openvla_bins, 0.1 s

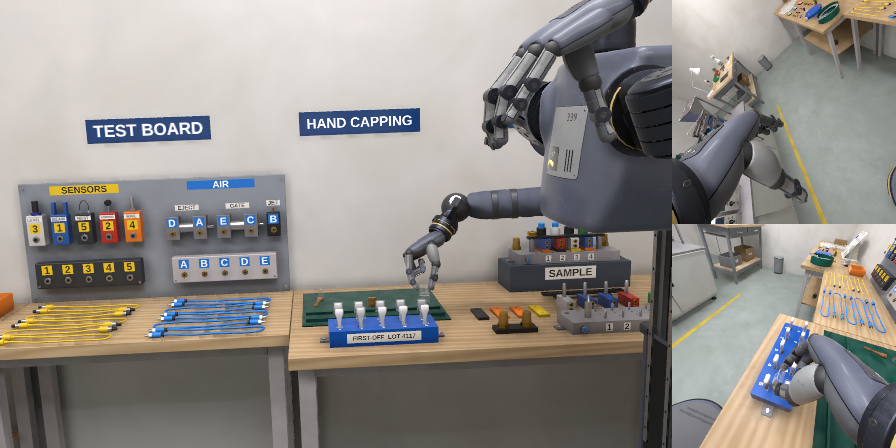R 207 143 1428, 6 94 -33, -100 5 -4, 9, tips 15 31 125, 15 64 126, 7 45 63, -10 43 56, -22 42 51. L 220 -93 623, 4 99 17, 100 -4 4, 96, tips 15 12 123, 21 -106 124, 4 -106 125, -13 -107 122, -28 -104 102. Base. Camera 505, -4 -99 -17

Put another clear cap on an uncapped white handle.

127 130 125 127 128 128 0 128 128 128 128 128 128 128 128 128 128 128 128 128 128 128 128 128 128 128 128 128 255 128 128 128 128 128 128 128 128 128 128 128 128 128 128 128 128 128 128
